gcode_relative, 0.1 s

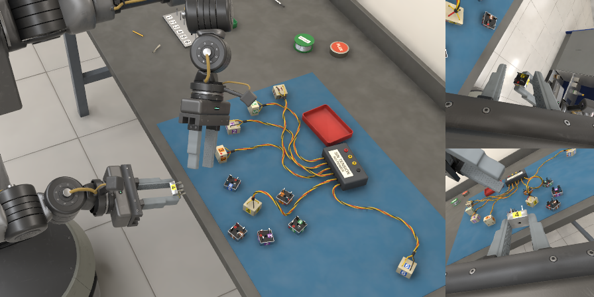R 466 374 94, 13 96 -26, 97 -18 -18, 28. L 462 443 146, 57 -37 -73, 28 -75 60, 43. Camera 1160 91 1061, -58 33 -75, 46 89 4

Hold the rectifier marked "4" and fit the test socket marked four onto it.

T1 G91 G1 X-0.1 Y0.0 Z0.0 A0.0 B-0.1 C-0.3 S0.0
T2 G91 G1 X0.9 Y10.6 Z-7.7 A3.7 B0.9 C0.6 S42.6
